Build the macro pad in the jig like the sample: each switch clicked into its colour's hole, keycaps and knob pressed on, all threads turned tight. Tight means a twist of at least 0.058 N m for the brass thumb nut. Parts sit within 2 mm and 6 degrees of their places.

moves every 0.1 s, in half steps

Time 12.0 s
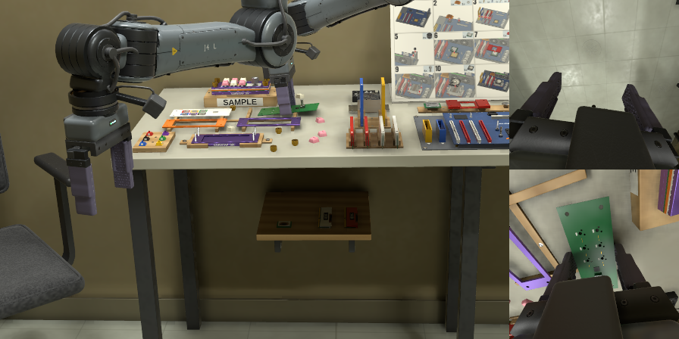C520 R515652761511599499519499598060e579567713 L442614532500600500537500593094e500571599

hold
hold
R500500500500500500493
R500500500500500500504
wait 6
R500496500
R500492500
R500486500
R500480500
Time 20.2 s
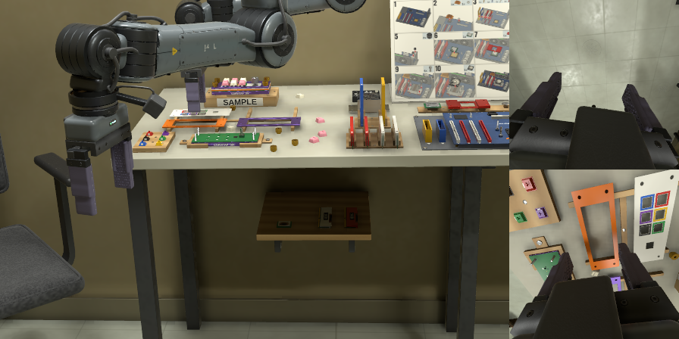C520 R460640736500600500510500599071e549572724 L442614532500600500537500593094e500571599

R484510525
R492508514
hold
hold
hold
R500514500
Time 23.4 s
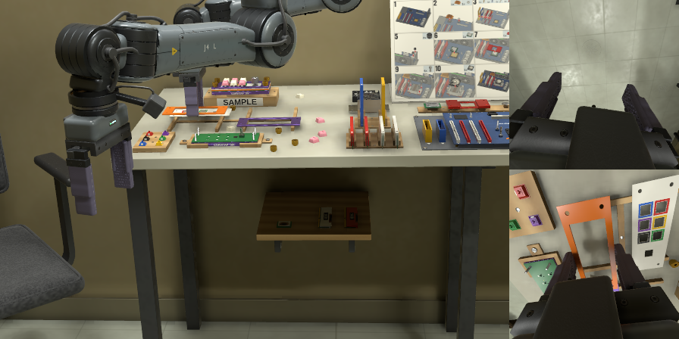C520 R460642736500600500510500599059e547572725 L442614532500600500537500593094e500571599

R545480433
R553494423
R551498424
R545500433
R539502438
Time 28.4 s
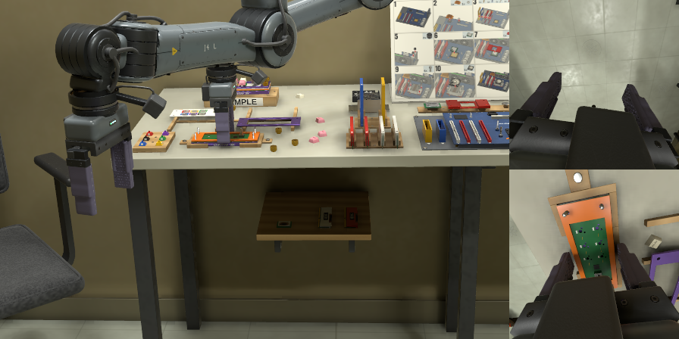C520 R478650708500600500510500599068e563571726 L442614532500600500537500593094e500571599

hold
hold
R500478500500500500503
R499456504
R492452524
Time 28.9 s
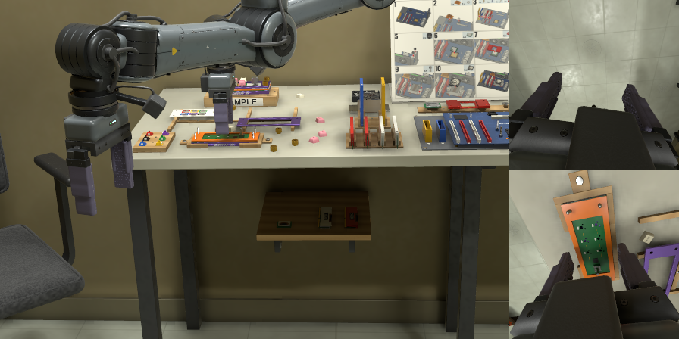C520 R477645708500600500510500599068e564571726 L442614532500600500537500593094e500571599

R484458546
R476474569
R471490585
R466498594
R466500594
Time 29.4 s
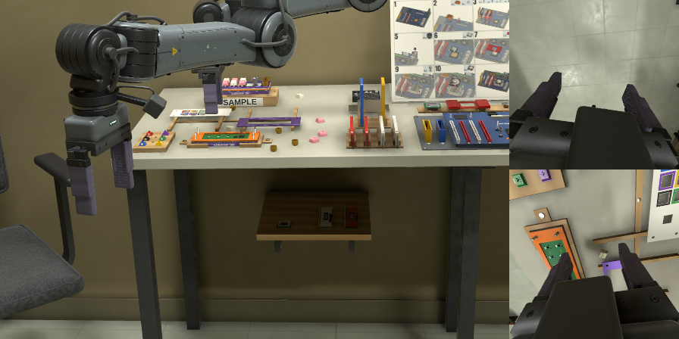C520 R471639728500600500510500599071e560572722 L442614532500600500537500593094e500571599

R468500591
R470500589
R472500580
R475500572
R479502561
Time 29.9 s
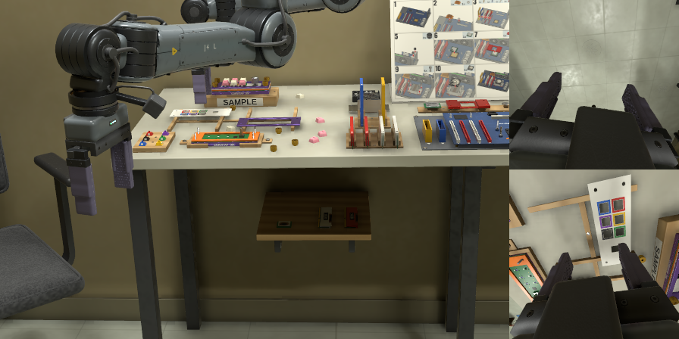C520 R463639753500600499510501599071e548572725 L442614532500600500537500593094e500571599

R483504550
R487508539
R491510528
R495508515
hold
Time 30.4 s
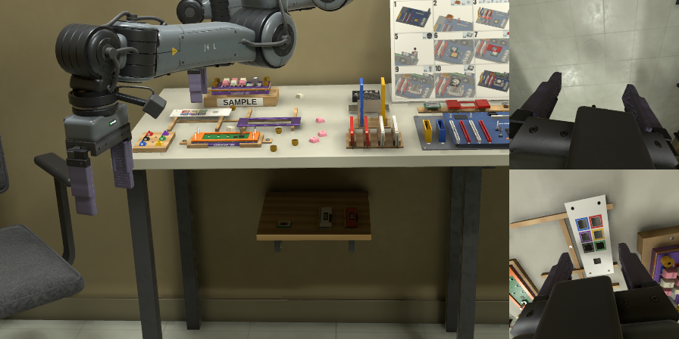C520 R460641761500600500510500599071e543571729 L442614532500600500537500593094e500571599

hold
R502500498
hold
hold
R500514500
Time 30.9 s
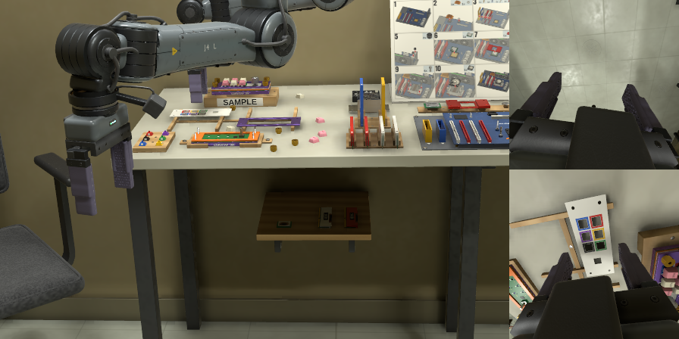C520 R460641761500600500510500599071e543571729 L442614532500600500537500593094e500571599

R502526500
R502528500
R502526500
R500522500
R500518500
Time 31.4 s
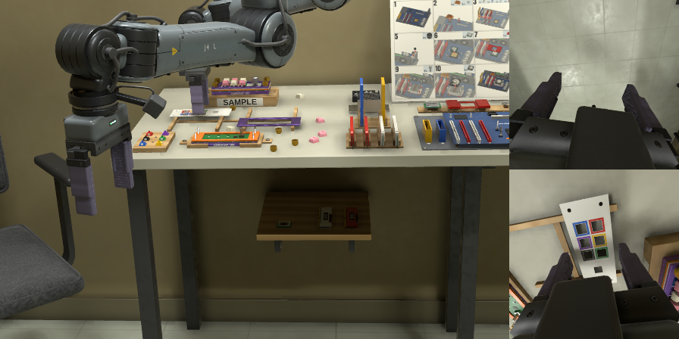C520 R461649761500600500510500599071e542571731 L442614532500600500537500593094e500571599

R500516500
R500514500
R498508500
hold
R500500500
hold
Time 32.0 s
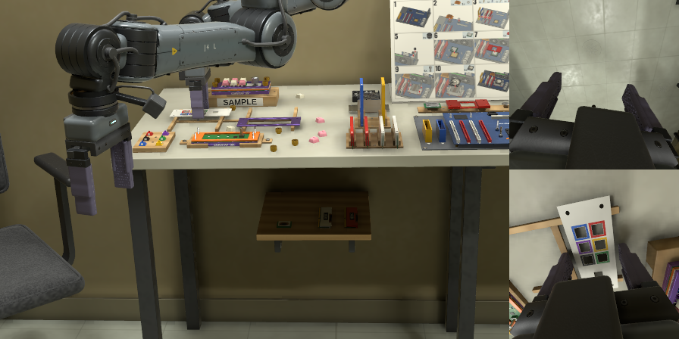C520 R460651761500600500510500599071e542571731 L442614532500600500537500593094e500571599

hold
hold
R500500500500500498483
hold
hold
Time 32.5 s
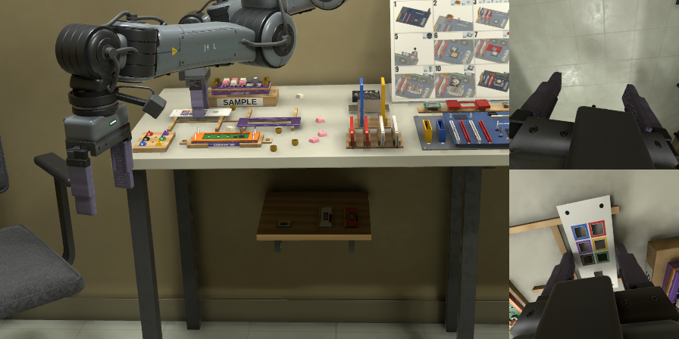C520 R460651761501600500510500599059e541571732 L442614532500600500537500593094e500571599

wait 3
R500500500500500500494
hold
hold
R500496500
R500492500
R500488500
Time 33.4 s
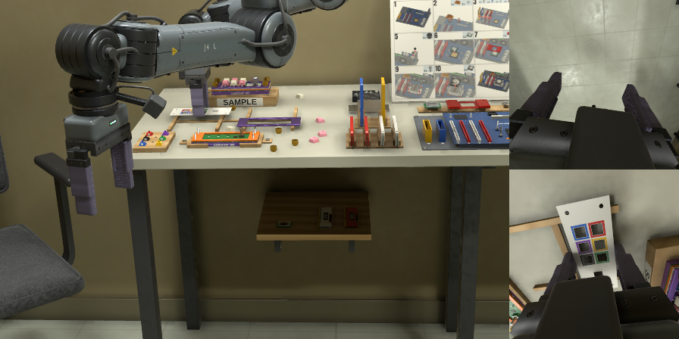C520 R461650761501600500510500599060e542571731 L442614532500600500537500593094e500571599

R500480500
R500464500
R502452491
R513462461
R525480428
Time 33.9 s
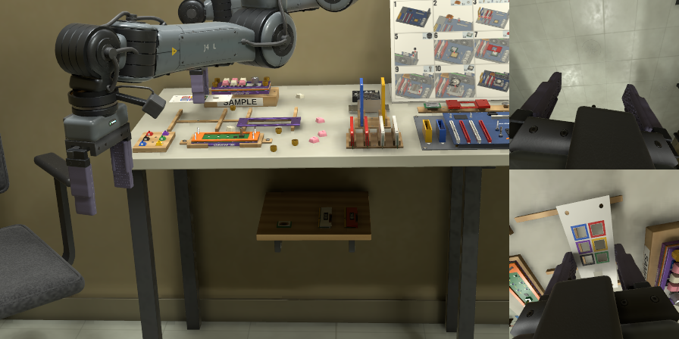C520 R462640755501600500510500599060e545572727 L441614532500600500537500593094e500571599

R530494411
R532498411
R530500411
R530500409
R530500411
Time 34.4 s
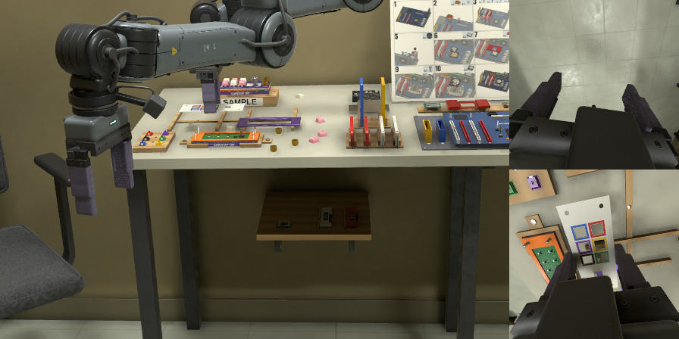C520 R470640732501600500510500599060e558572723 L442614532500600500537500593094e500571599

R530500417
R527500424
R524502433
R520504441
R516506452
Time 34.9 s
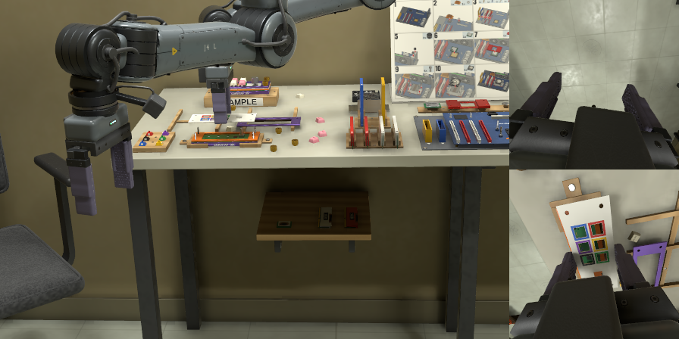C520 R477640710501600500510500599060e565571725 L442614532500600500537500593094e500571599

R509514472
R504522489
R502516498
hold
hold
hold
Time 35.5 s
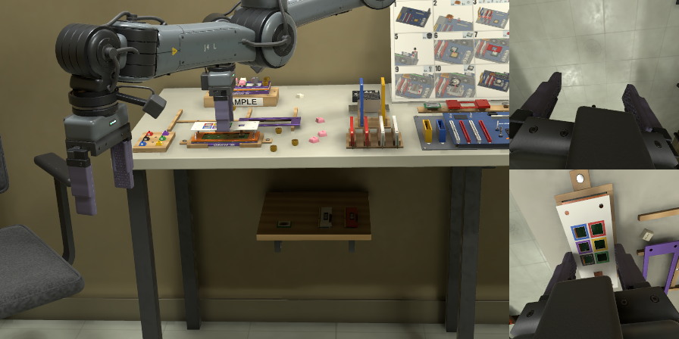C520 R478644708501600500510500599060e565571725 L442614532500600500537500593094e500571599

R500502500
R500504500
R498506500
R498508500
R500510500
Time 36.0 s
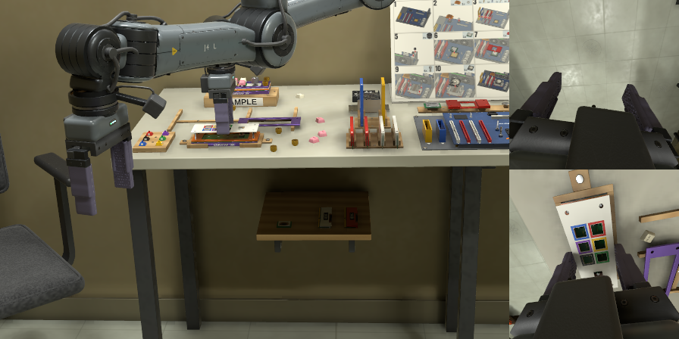C520 R478645708501600500510500599060e564571725 L442614532500600500537500593094e500571599

R500510500
R500510500
R500512500
R500512500
R500510500
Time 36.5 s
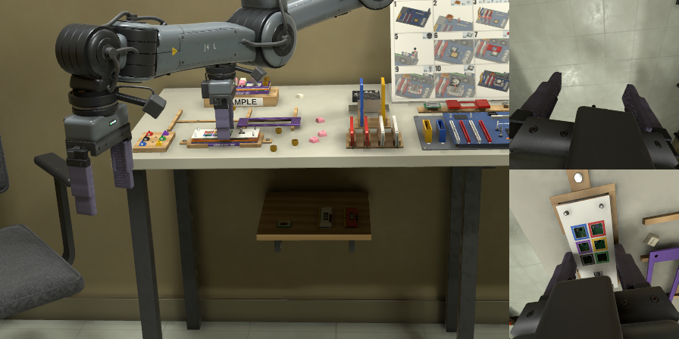C520 R478649708501600500510500599060e563571725 L442614532500600500537500593094e500571599

R500508500
R500506500
hold
hold
R500500500
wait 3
R500500500500500500510
R500500500500500500508
hold
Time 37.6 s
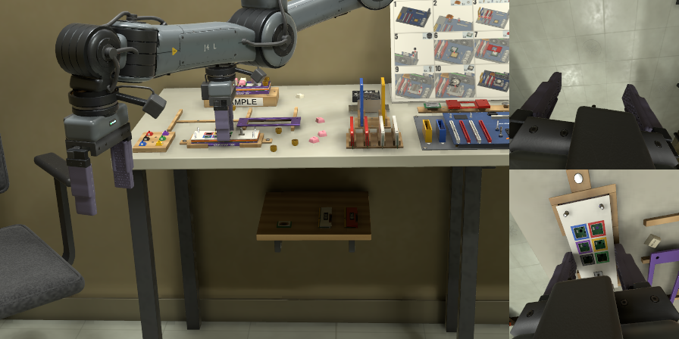C520 R478649708501600500510500599060e563571726 L442614532500600500537500593094e500571599

hold
hold
hold
hold
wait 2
R500494500
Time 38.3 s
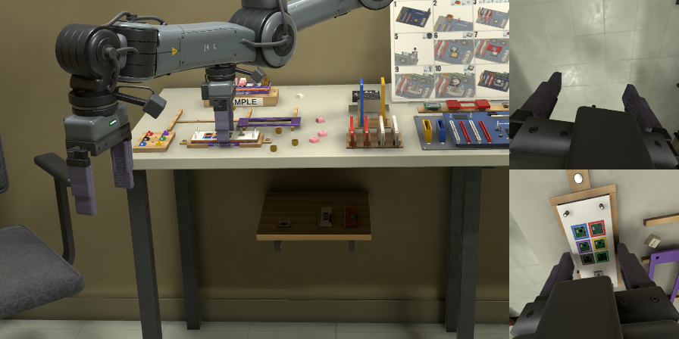C520 R478649708501600500510500599068e563571725 L442614532500600500537500593094e500571599

R502486500
R502478500
R500474500
R498482502
hold
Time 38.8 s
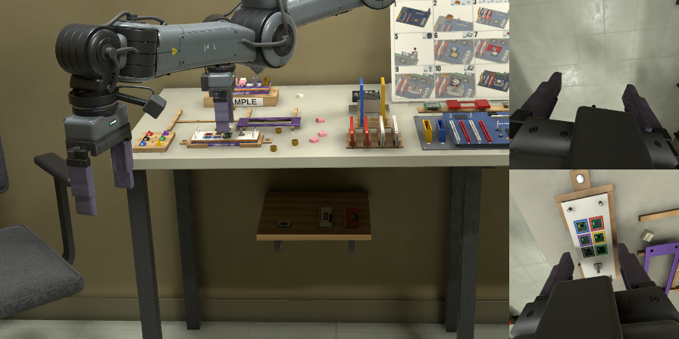C520 R478644708501600500510500599068e565571725 L442614532500600500537500593094e500571599

hold
hold
R498480498500500500460
R490462502500500500460
R461466509500500500460
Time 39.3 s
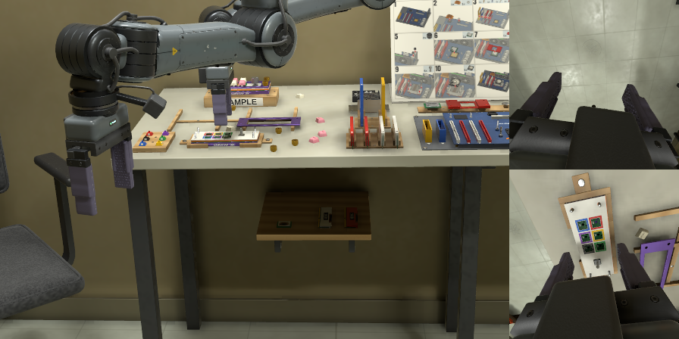C520 R477640708501600500510500599068e564571725 L442614532500600500537500593094e500571599

R432478517
R413488522500500500460
R409496523500500500471
R411500523
R415500522
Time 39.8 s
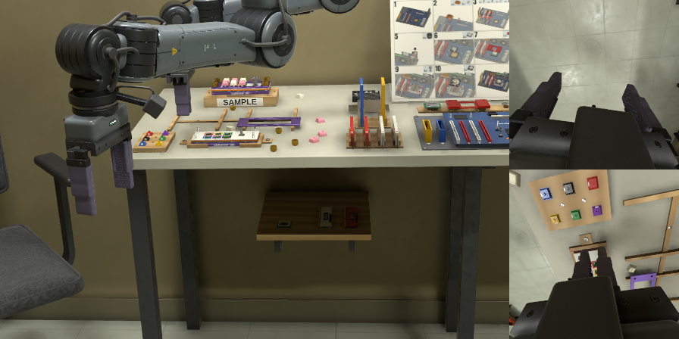C520 R454637714501600500510500599013e544572722 L442614532500600500537500593094e500571599

R422500520
R430500519
R442500515
R451502511
R463508509500500502500
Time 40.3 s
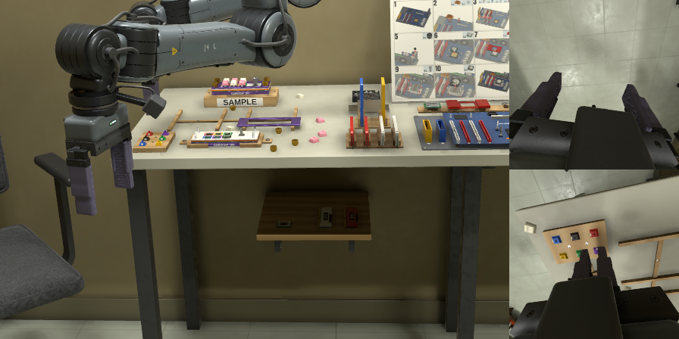C520 R435637719501600500510500599013e525568723 L442614532500600500537500593094e500571599

R475512507
R489508504
R496502501
hold
hold
R500514500
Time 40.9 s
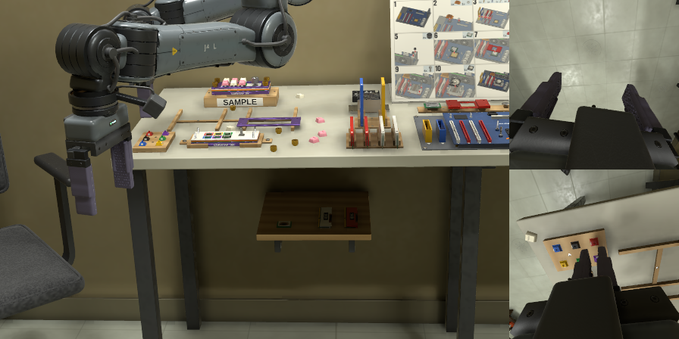C520 R433639720500600500510500599013e521566723 L442614532500600500537500593094e500571599

R500526500
R500528500
R500524500
R500522500
R500520500
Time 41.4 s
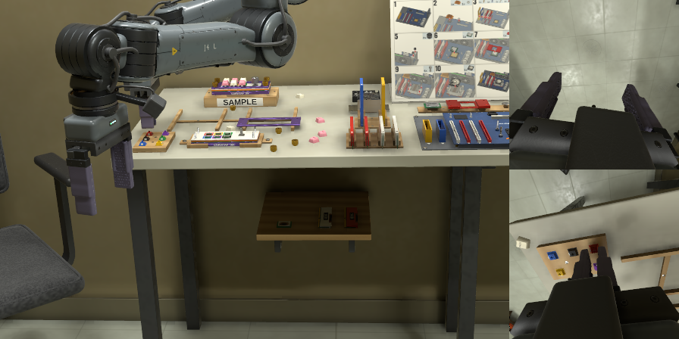C520 R433646720500600500510500599013e520566724 L442614532500600500537500593094e500571599

R500516500
R500514500
hold
R500502500
hold
hold
R500500500500500500487
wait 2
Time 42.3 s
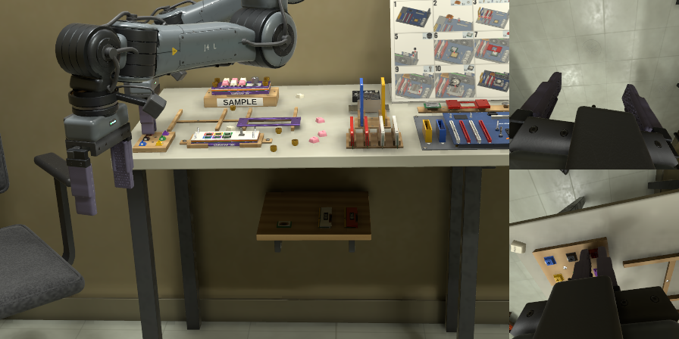C520 R433649720500600500510500599013e518565724 L442614532500600500537500593094e500571599

hold
hold
hold
hold
hold
R500496500
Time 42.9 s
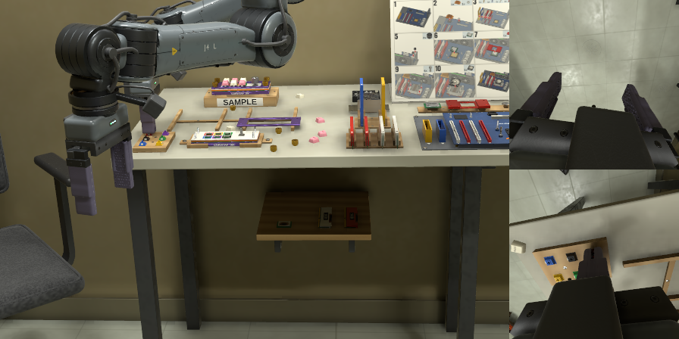C520 R433649720500600500510500599003e518565724 L442614532500600500537500593094e500571599

R500492500
R500488500
R502482500
R506468499
R515456495
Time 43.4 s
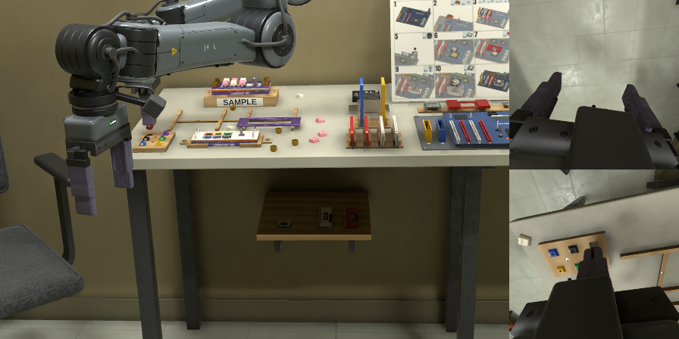C520 R434642720500600500510500599003e521566723 L442614532500600500537500593094e500571599

R545466490
R574484484
R590498481
R586500480
R576500482
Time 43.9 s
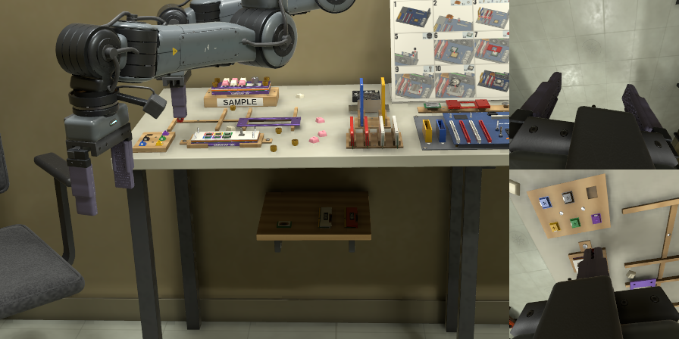C520 R454639715500600500510500599003e541571722 L442614532500600500537500593094e500571599

R568502485
R561504487
R551504489
R533510492
R519516494
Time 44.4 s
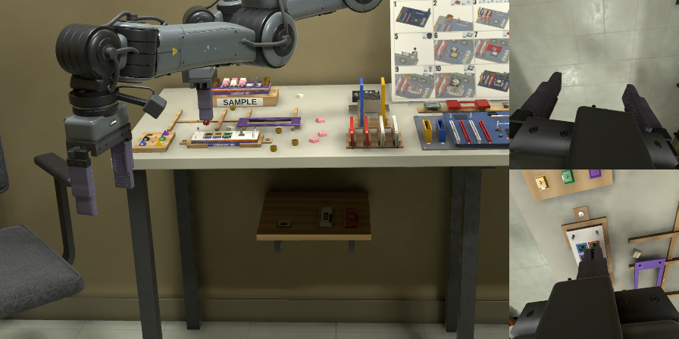C520 R467640712500600500510500599003e556572723 L442614532500600500537500593094e500571599

R508512499
hold
hold
hold
R500508500
R500518500
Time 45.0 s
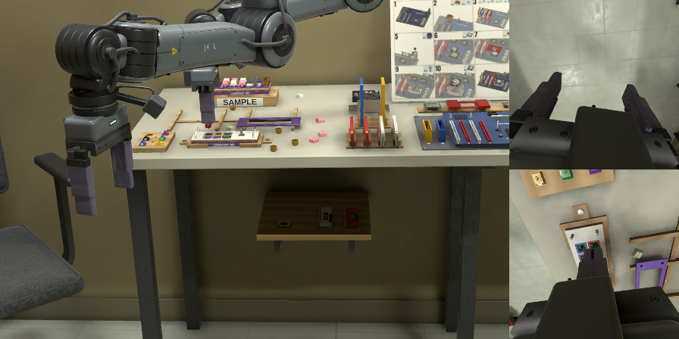C520 R468642711500600500510500599003e557572724 L442614532500600500537500593094e500571599

R498520500
R498516500
R500510498
R500506498
R498504502
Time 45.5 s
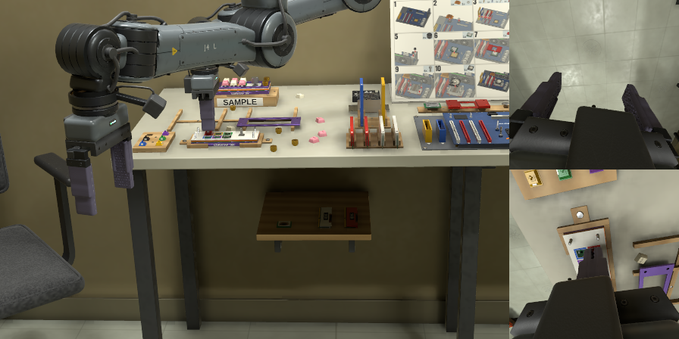C520 R468646711500600500510500599003e555572724 L442614532500600500537500593094e500571599

R499502504
R503500504
hold
R504500497
hold
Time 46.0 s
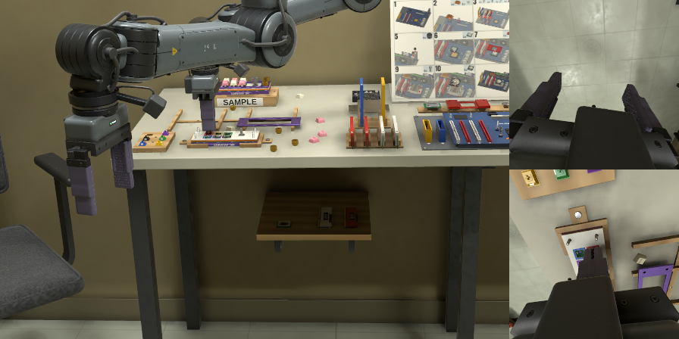C520 R468646712500600500510500599003e556572724 L442614532500600500537500593094e500571599

R500504498
R498506500
R500508500
R504508501
R506512501
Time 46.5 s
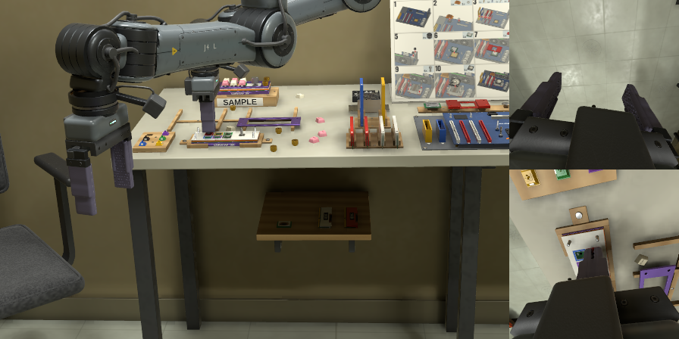C520 R468647712500600500510500599003e556572724 L442614532500600500537500593094e500571599

R509514502
R509514502
R507512503
R504506501
R500500502
hold
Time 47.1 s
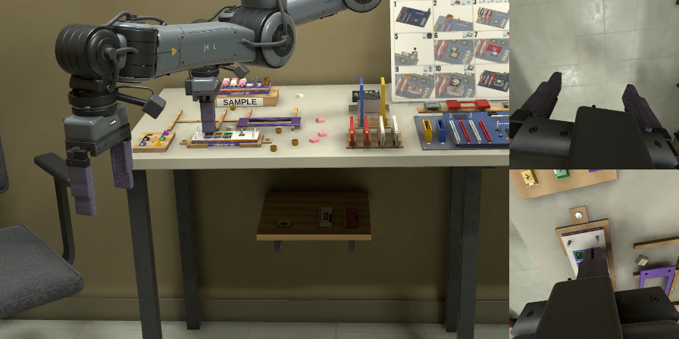C520 R468647712500600500510500599003e556572724 L442614532500600500537500593094e500571599

R500500500
hold
hold
R500500500500500500510
R500500500500500500509
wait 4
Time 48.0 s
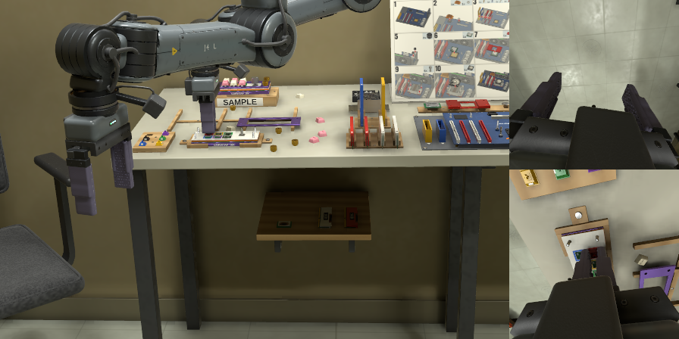C520 R468647712500600500510500599012e556572724 L442614532500600500537500593094e500571599

hold
hold
R500480500
R496462499
R480456491
R458458483
